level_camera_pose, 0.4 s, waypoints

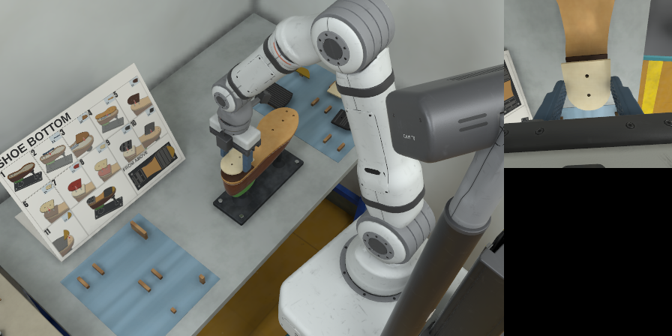R -31 1073 820, 0 100 0, 77 0 -64, 57. Base. Camera 1272, 0 80 59, 100 -1 0
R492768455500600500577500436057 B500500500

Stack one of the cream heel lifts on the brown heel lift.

R492771455500600500577500436050
